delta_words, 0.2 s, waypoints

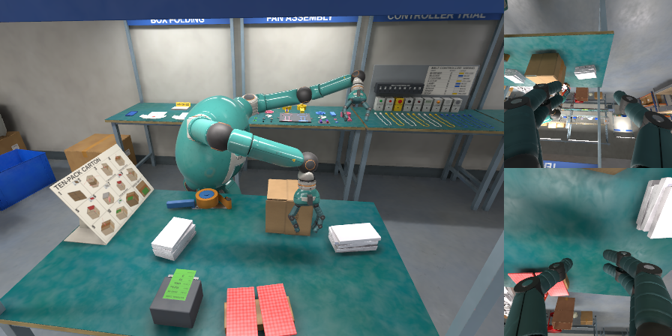R 185 621 728, 2 97 -25, 100 0 10, 45, tips 0 -32 146, 12 30 146, -12 30 147. L 512 390 1271, -16 71 -68, 98 0 -22, 76, tips 0 47 146, 12 -46 146, -12 -46 147. Base. Camera 765, -1 46 89, 100 1 0

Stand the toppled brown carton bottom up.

R left 1 down 3 away 3 tipaway 3 cw 1 tipleft 1 open 2t500497500i500503501m500503500 L left 8 down 7 near 5 tipleft 2 close 1t500498500i500502500m500502500
